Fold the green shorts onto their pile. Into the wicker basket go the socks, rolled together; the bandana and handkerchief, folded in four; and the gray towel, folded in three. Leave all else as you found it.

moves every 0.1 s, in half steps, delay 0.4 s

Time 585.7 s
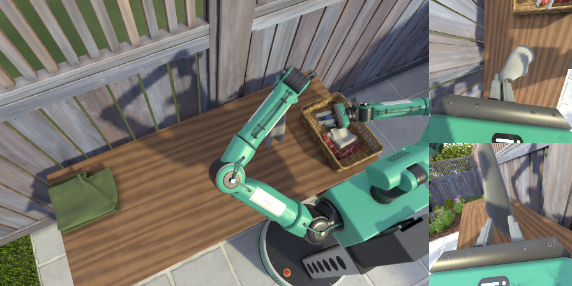C564 R618803429401511489489500599031e765784435 L563745419499593538531536412003e511727329

hold
hold
hold
hold
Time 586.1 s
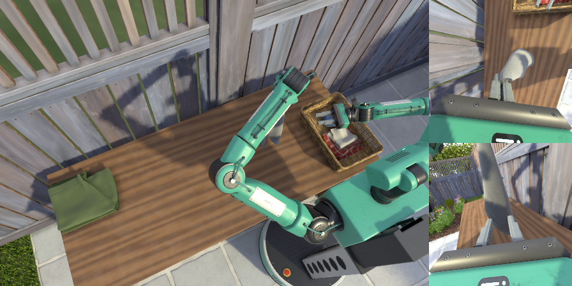C564 R618803429401511489489500599031e765784435 L563745419499593538531536412003e511727329

hold
hold
hold
hold
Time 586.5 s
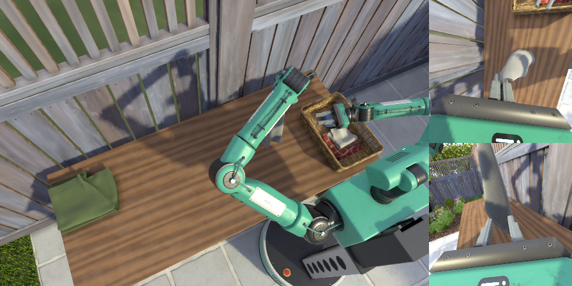C564 R618803429401511489489500599031e765784435 L563745419499593538531536412003e511727329

hold
hold
hold
hold
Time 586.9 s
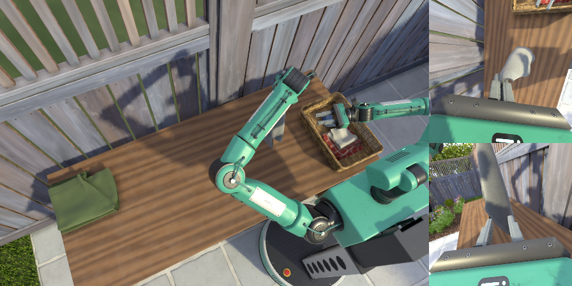C564 R618803429401511489489500599031e765784435 L563745419499593538531536412003e511727329

hold
hold
hold
hold
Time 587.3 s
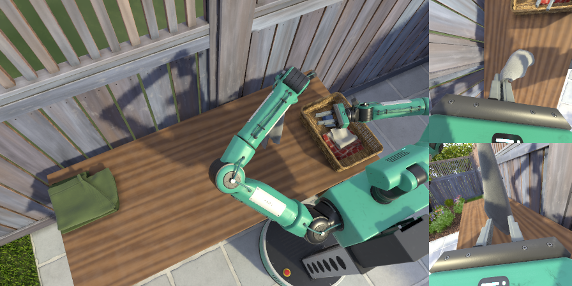C564 R618803429401511489489500599031e765784435 L563745419499593538531536412003e511727329

hold
hold
hold
hold
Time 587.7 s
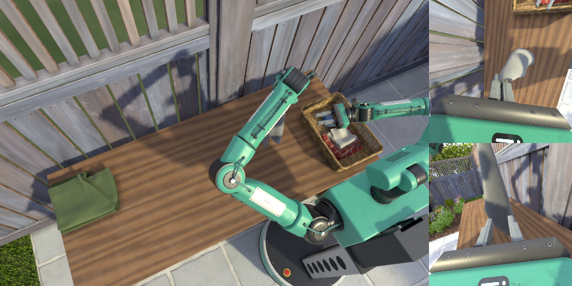C564 R618803429401511489489500599031e765784435 L563745419499593538531536412003e511727329

hold
hold
hold
hold
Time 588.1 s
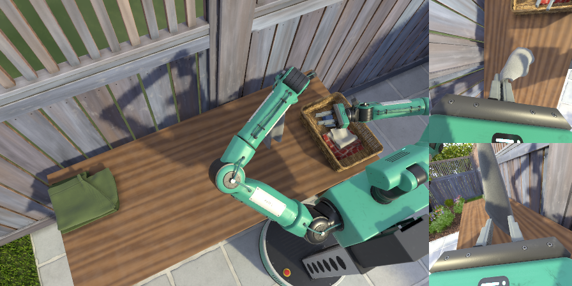C564 R618803429401511489489500599031e765784435 L563745419499593538531536412003e511727329

hold
hold
hold
hold
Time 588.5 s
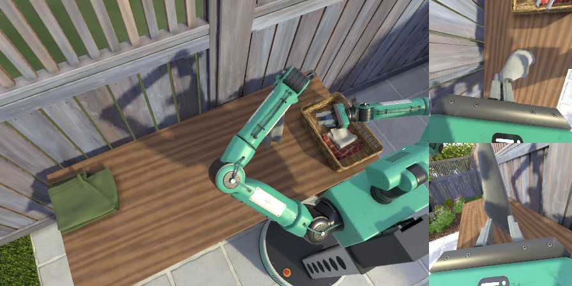C564 R618803429401511489489500599031e765784435 L563745419499593538531536412003e511727329

hold
hold
hold
hold
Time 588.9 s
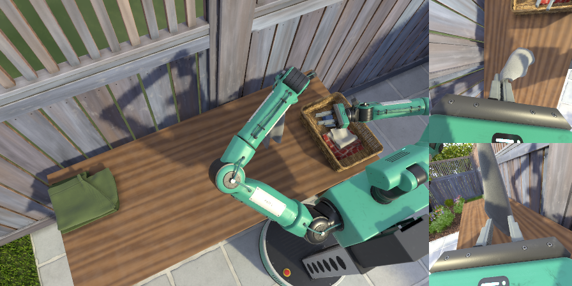C564 R618803429401511489489500599031e765784435 L563745419499593538531536412003e511727329

hold
hold
hold
hold
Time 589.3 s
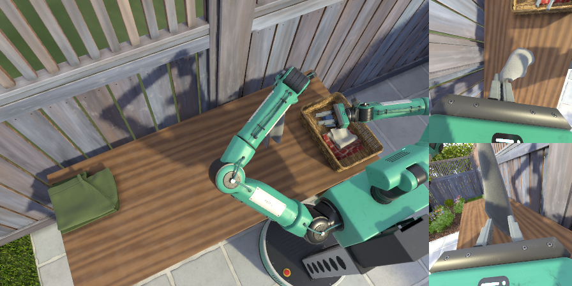C564 R618803429401511489489500599031e765784435 L563745419499593538531536412003e511727329

hold
hold
hold
hold
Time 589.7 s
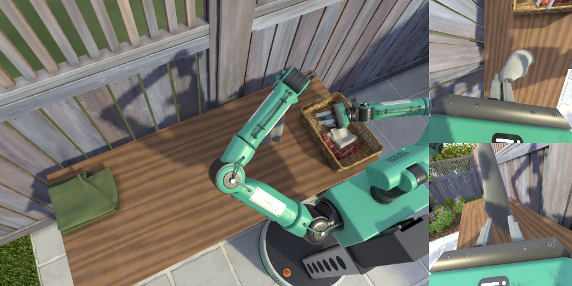C564 R618803429401511489489500599031e765784435 L563745419499593538531536412003e511727329

hold
hold
hold
hold
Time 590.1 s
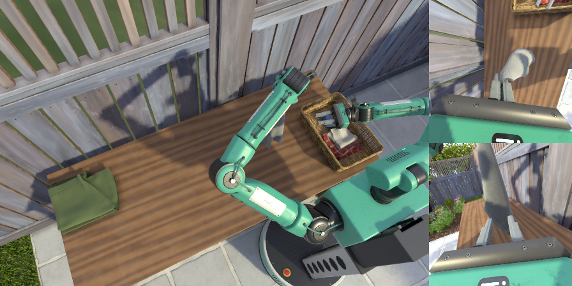C564 R618803429401511489489500599031e765784435 L563745419499593538531536412003e511727329

hold
hold
hold
hold
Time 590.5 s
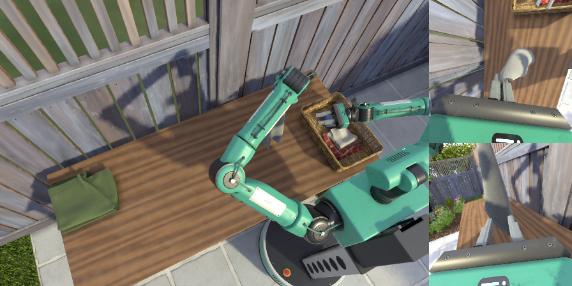C564 R618803429401511489489500599031e765784435 L563745419499593538531536412003e511727329

hold
hold
hold
hold
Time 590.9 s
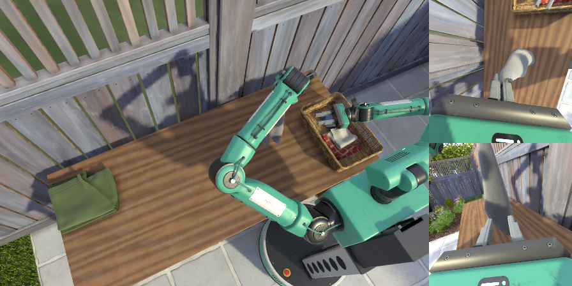C564 R618803429401511489489500599031e765784435 L563745419499593538531536412003e511727329

hold
hold
hold
hold
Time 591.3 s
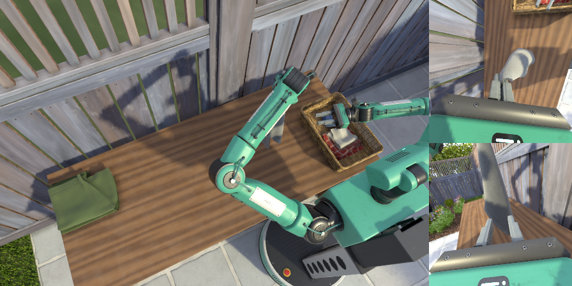C564 R618803429401511489489500599031e765784435 L563745419499593538531536412003e511727329

hold
hold
hold
hold
hold
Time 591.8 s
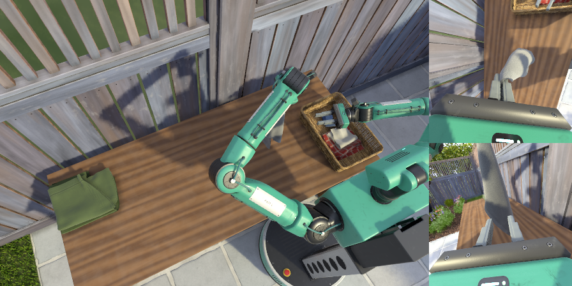C564 R618803429401511489489500599031e765784435 L563745419499593538531536412003e511727329

hold
hold
hold
hold
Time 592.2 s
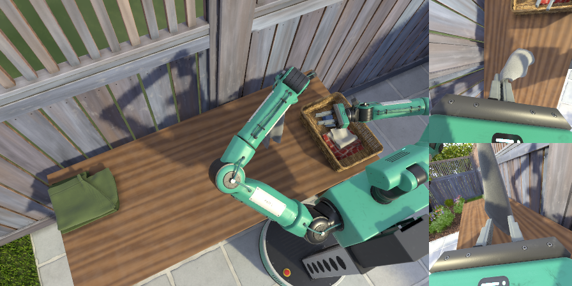C564 R618803429401511489489500599031e765784435 L563745419499593538531536412003e511727329

hold
hold
hold
hold
hold
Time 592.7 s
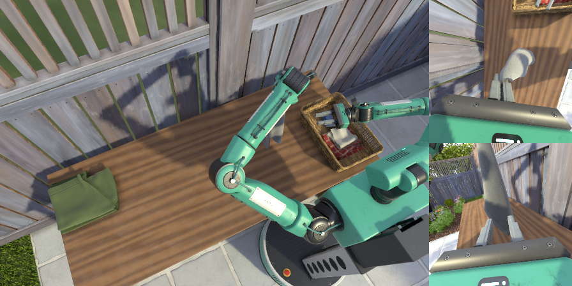C564 R618803429401511489489500599031e765784435 L563745419499593538531536412003e511727329

hold
hold
hold
L500500496500502500500
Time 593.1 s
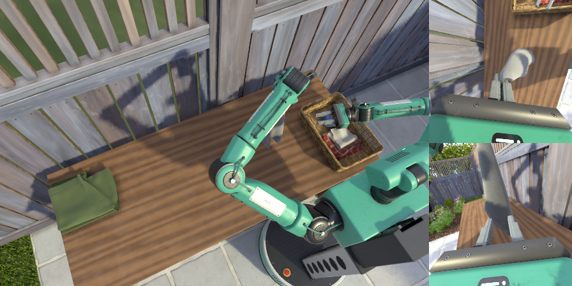C564 R618803429401511489489500599031e765784435 L563745419499593538531536412003e511727329

R499498497 L500500496501506503500
R497498496 L499498497500512504500
R496498498 L501496498499516506500
R496496498 L501498498500522509500
R496496498 L501498498501528512500
R495496497 L500500496500532513500
R493496496500498500500 L500500496500534513500e498504504
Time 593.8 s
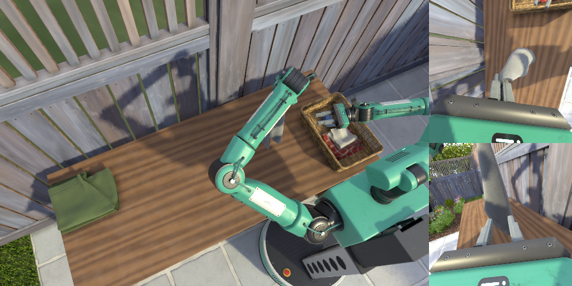C564 R618803429401511489489500599031e765784436 L563745419499592538526537411003e510728329

R494494499 L499498497500536513500
R494494499 L499496497500536513500
R495496497 L502498496500534513500
R495496497 L502498496500534513500
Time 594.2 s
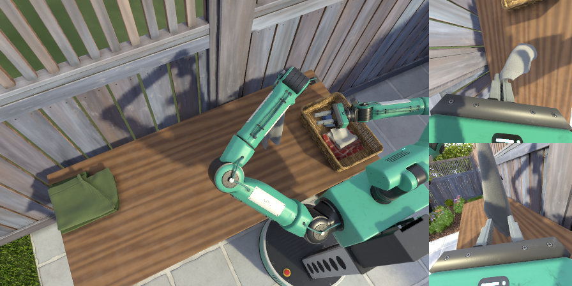C564 R617803429401511489489500599031e764784437 L563745419499593538502538407003e510729330

R495496497 L501498498499534515500
R494496499 L499498497499534515500e500502504
R494496499 L499500497500534513500
R495494497 L500498496500534513500
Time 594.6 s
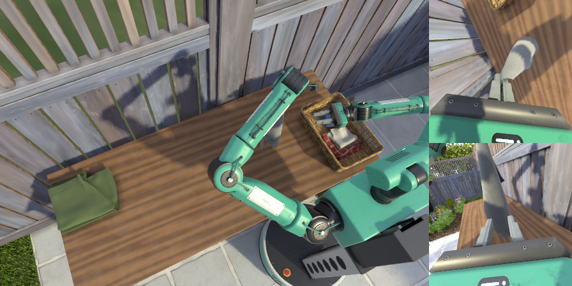C564 R615802429401511488488500599031e762783438 L563745419499592538475537410003e509730331

R495494497 L500498496500534513500
R495496497499500502500 L501498498500534513500
R495496497 L501500498500534513500
R495496497 L501500498500534513500e500504504
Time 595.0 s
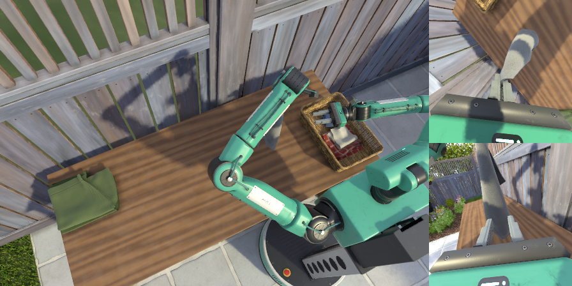C564 R614802429401511488488500599031e761783438 L563745419499592538450532420003e509731332

R492494498 L500498496500534513500
L500496496500534513500
R495496497 L499498497500534513500
R495496497 L501498498500532513500
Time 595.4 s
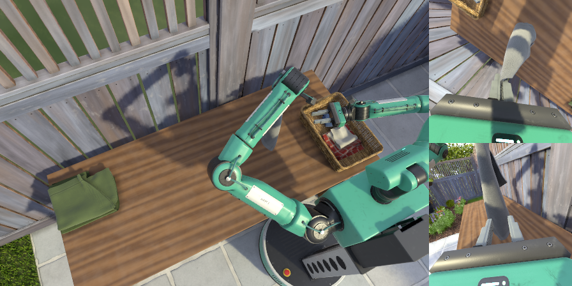C564 R613801429401510488488500599031e760784439 L563745419499592538431527432003e509732333

R495496497 L501498498499526511500
L502500496500520509500
R499498497 L500498496499514506500
R499498497 L500498496500510504500e501498498
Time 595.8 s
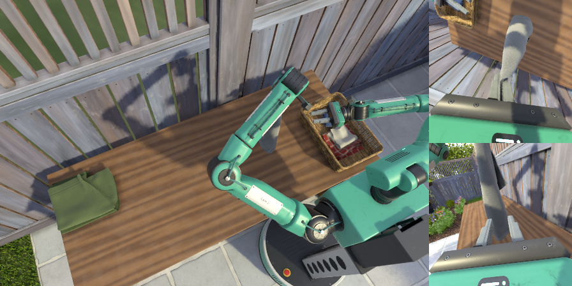C564 R612800429401510488488500599031e759784440 L563745419499592538413518454003e509734334

hold
R499498497 L502498496500502500500
hold
hold
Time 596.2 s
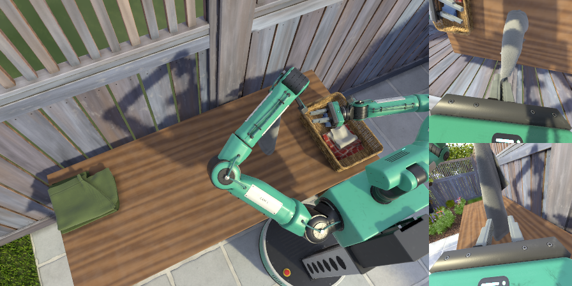C564 R611800429401510488488500599031e758784440 L563745419499593538407513466003e509734334

hold
L499498497
hold
hold
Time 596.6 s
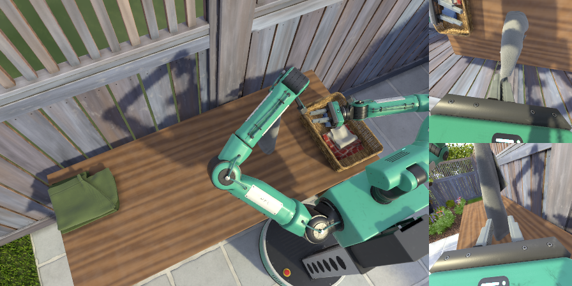C564 R611800429401510488488500599031e758784440 L563745419499593538406512468003e509734334

hold
hold
hold
hold
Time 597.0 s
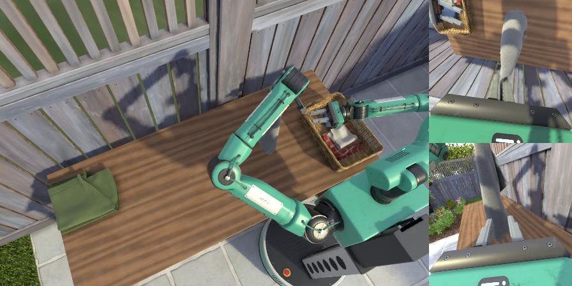C564 R611800429401510488488500599031e758784440 L563745419499593538406512468003e509734334

hold
hold
hold
hold
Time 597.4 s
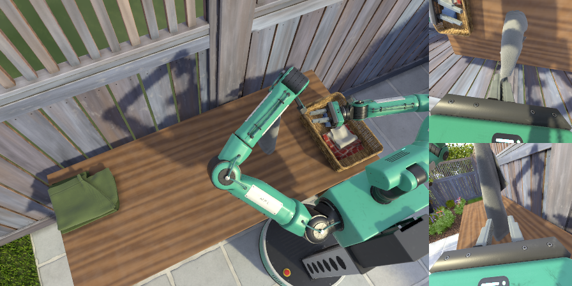C564 R611800429401510488488500599031e758784440 L563745419499593538406512467003e509734334

hold
hold
hold
hold
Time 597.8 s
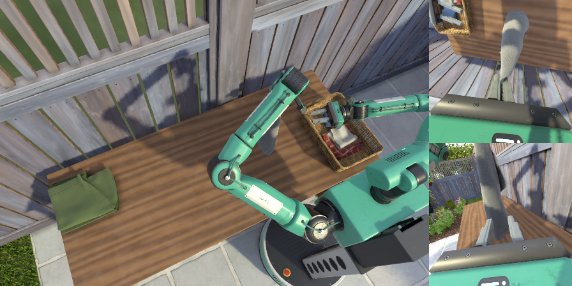C564 R611800429401510488488500599031e758784440 L563745419499593538406512467003e509734334

hold
hold
hold
hold
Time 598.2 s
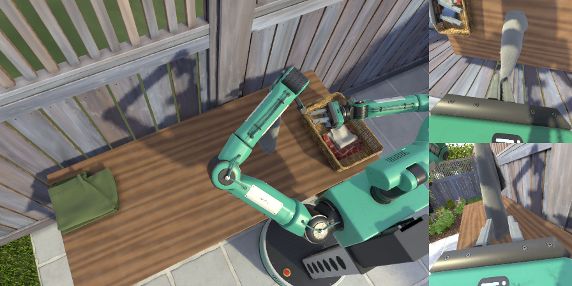C564 R611800429401510488488500599031e758784440 L563745419499593538406512467003e509734334

hold
hold
hold
hold
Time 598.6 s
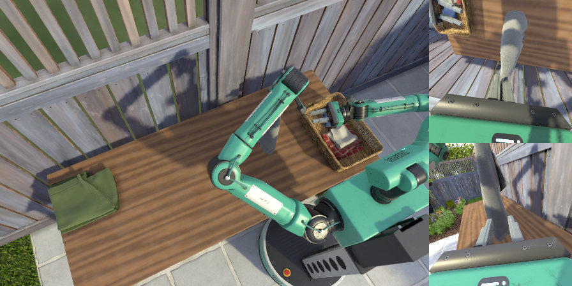C564 R611800429401510488488500599031e758784440 L563745419499593538406512467003e509734334

hold
hold
hold
hold
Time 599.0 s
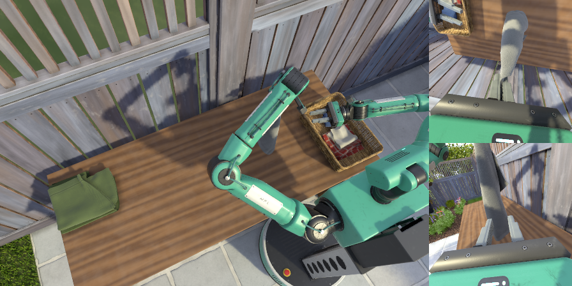C564 R611800429401510488488500599031e758784440 L563745419499593538406512467003e509734334

hold
R492494498504496497500
R481488502507492495500
R467480508513488493500
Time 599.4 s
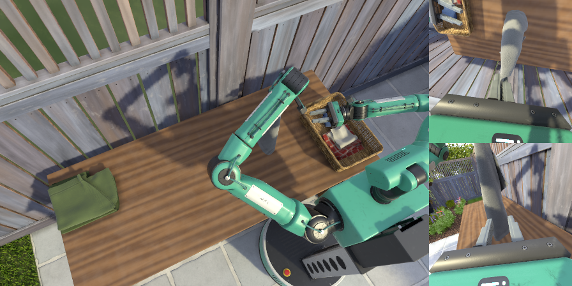C564 R611800429401510488488500599031e758784440 L563745419499593538406512467003e509734334

R454474511516484490500e437390527
R446468513520482488500e422374521
R443466516523480485500e411370511
R444466517523480485500e409374499
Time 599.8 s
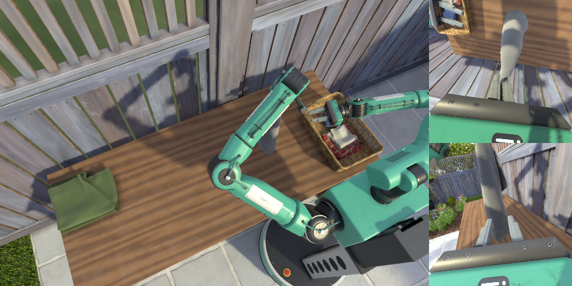C564 R607798430402514484483496598031e753774444 L563745419499593538406512467003e509734334

R447466516523480485500e406386491
R447466516522480487500e407400484
R444468517522480487500e404412481
R445472515521480486500e405430479
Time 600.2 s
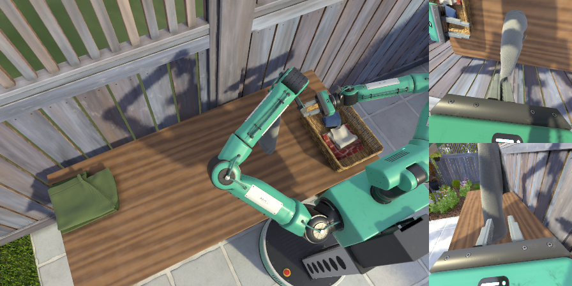C564 R597792434407525474470484594031e740754446 L563745419499593538406512467003e509734334

R447476511520482488500e412446480
R450488502513488491500
R453502492509492496500
R457514487
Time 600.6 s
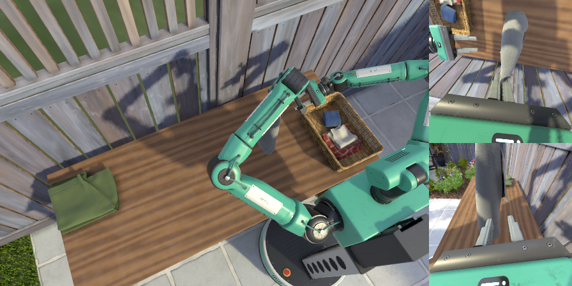C564 R585785438414539466454474585031e721732443 L563745419499593538406512467003e509734334

R463518484
R474514485
R484510487
R494504495
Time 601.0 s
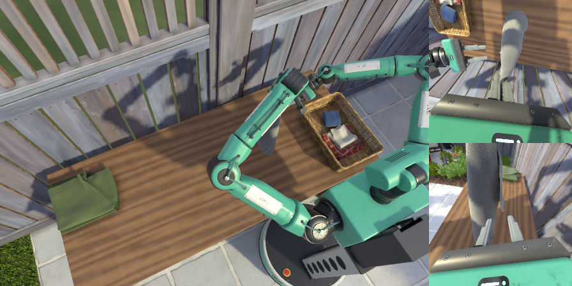C564 R574784438420548463445469578031e705724440 L562745419499593538406512467003e509734334

hold
hold
hold
hold
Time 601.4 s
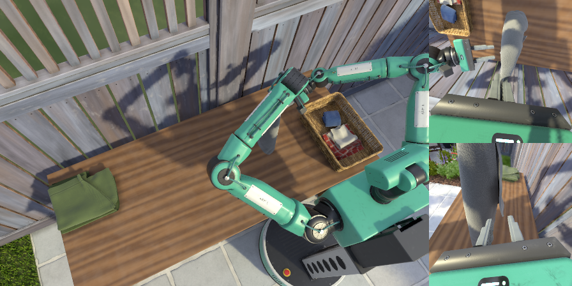C564 R569787435420547463445469578031e699726441 L562745419499593538406512468003e509734334

hold
R504498497
R505498498
hold
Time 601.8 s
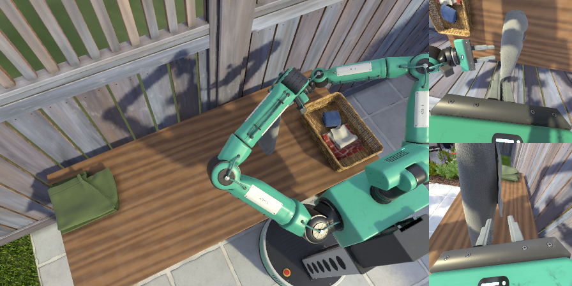C564 R569787435420547463446469578031e699726441 L562745419499593538406512467003e509734334

hold
hold
hold
R497498496
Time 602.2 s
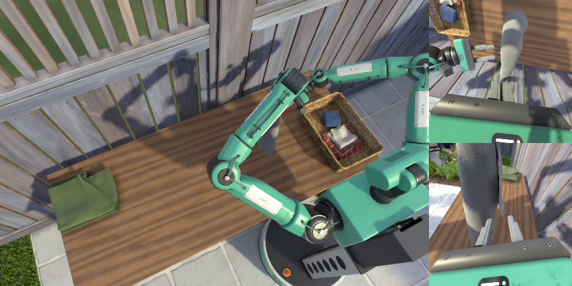C564 R569787435420547463446469578031e699726441 L562745419499593538406512467003e509734334

R494500495500500500497
R488504492
R485506490
R481508488
R479508487500500500496
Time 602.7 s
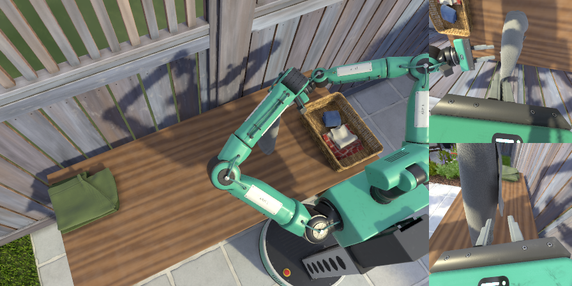C564 R568787435420547463446469578031e698726441 L562745419499593538406512467003e509734334

R479508489
R482508491
R488506492
R494502495
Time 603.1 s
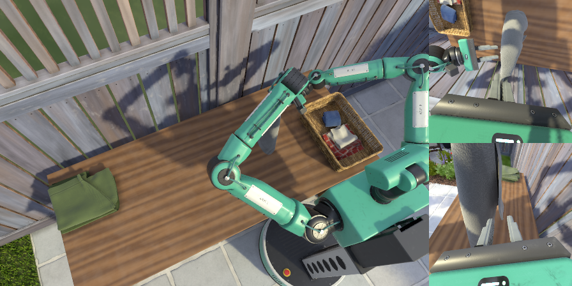C564 R565788434420547463445469578028e695727442 L562745419499593538406512467003e509734334

hold
hold
R501498498
hold
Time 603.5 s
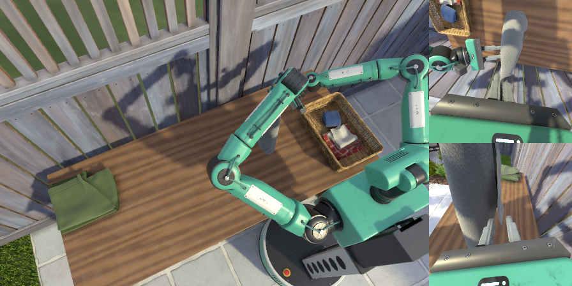C564 R561791432420547463445469578024e691728442 L562745419499593538406512467003e509734334

R502498496500500500492
hold
hold
R503498499
R503498499500500500493
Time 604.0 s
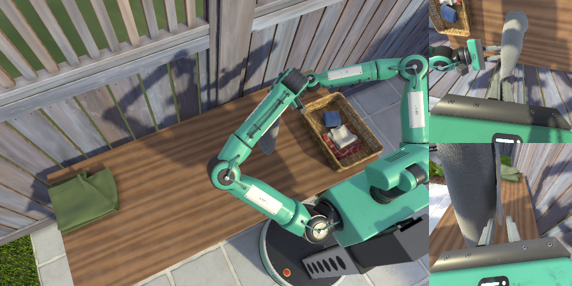C564 R560791432420547463445469578021e690729442 L562745419499593538406512467003e509734334

hold
R503498499500500500497
hold
R503498499500500500497
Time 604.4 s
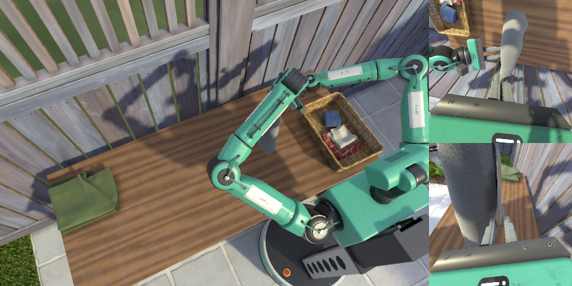C564 R560791432420547463445470578008e690729442 L562745419499593538406512467003e509734334

hold
hold
hold
hold
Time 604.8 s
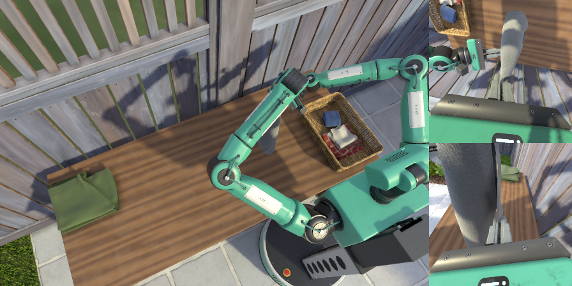C564 R560791432420547463445470578003e690729442 L562745419499593538406512467003e509734334

hold
hold
hold
hold
